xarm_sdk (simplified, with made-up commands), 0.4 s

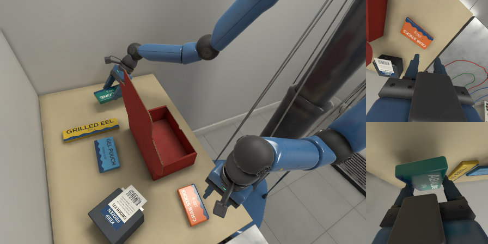R 555 -558 928, 64 5 -76, -7 100 0, 75. L 500 107 1028, 10 -3 -99, -24 97 -5, 40. Base. Camera 739 187 1559, -45 -50 -74, -82 56 12
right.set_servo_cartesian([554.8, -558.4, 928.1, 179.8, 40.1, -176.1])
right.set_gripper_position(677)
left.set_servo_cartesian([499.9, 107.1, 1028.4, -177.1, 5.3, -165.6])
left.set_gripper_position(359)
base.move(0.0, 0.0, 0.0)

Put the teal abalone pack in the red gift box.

right.set_servo_cartesian([554.6, -557.1, 929.2, 179.9, 40.1, -176.1])
right.set_gripper_position(624)
left.set_servo_cartesian([499.8, 108.5, 1028.1, -177.1, 5.2, -165.6])
base.move(59.0, -88.9, 5.8)
